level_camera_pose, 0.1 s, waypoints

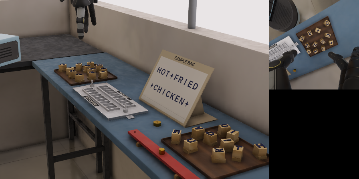R -222 320 1723, 0 100 1, 4 -1 100, 104, tips 0 -69 176, 30 124 158, 0 58 178, -30 124 158. Camera 535, 0 33 95, 100 0 0
R444580681500600501504499600104t500500500i500500500m500500500r500500500

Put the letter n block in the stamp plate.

R441589689502600501558498582074t500514500i500501499m500481500r500501499
